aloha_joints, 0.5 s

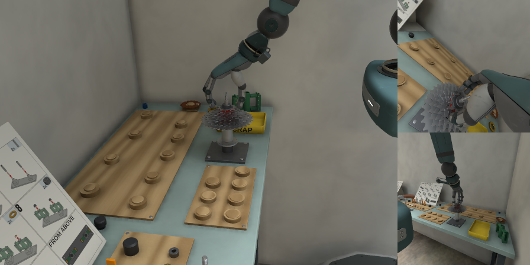R joints 2 17 139 -13 1, 492 0 147, 1 1 -100, 100 -5 1, 56, tips 15 11 124, 24 82 126, 6 82 125. Torso joints 630. Base. Camera 329 951 533, 22 -87 -44, -97 -22 -5
[0.036, 0.294, 2.420, -0.229, 0.018, 0.59, 0.015, 0.011, 0.124, 0.024, 0.082, 0.126, 0.006, 0.082, 0.125, 0.630, 0.000, 0.000, 0.000]

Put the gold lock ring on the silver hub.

[0.050, 0.263, 2.412, -0.190, 0.024, 0.60, 0.015, 0.009, 0.124, 0.024, 0.085, 0.126, 0.006, 0.085, 0.125, 0.630, 0.000, 0.000, 0.000]
